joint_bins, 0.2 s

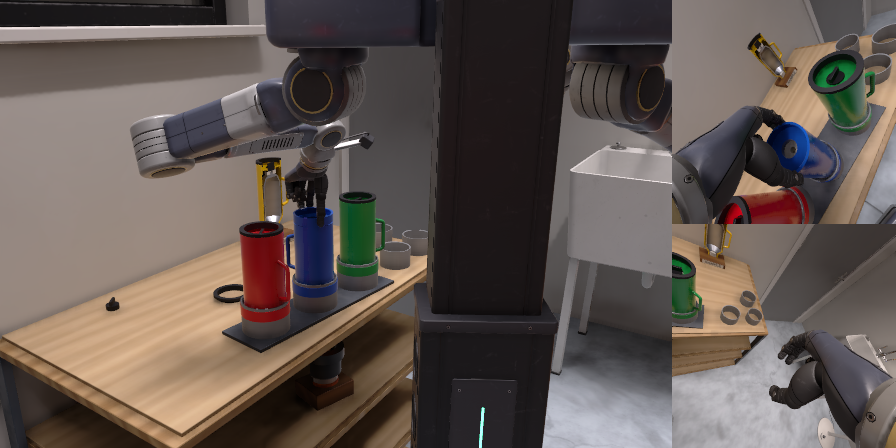R joints 53 67 -63 114 56 -91 29, 475 -184 361, 0 0 -100, 96 28 0, 43, tips 15 17 124, 24 76 125, 6 76 125, -10 40 66, -22 39 59. L joints 73 69 -105 125 27 -84 81, 414 266 229, 0 1 -100, -91 -41 0, 79, tips 15 -1 125, 23 -95 126, 6 -95 125, -10 -40 63, -21 -39 57. Torso joints 669. Base. Camera -827 140 615, 95 6 -31, 6 -100 -1

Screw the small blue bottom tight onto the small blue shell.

128 128 128 128 128 128 128 116 128 128 128 128 128 128 128 128 128 128 128 128 128 128 128 128 128 128 128 128 128 128 171 128 128 128 128 128 128 128 128 128 128 128 127 128 127 127 128 128 128 128
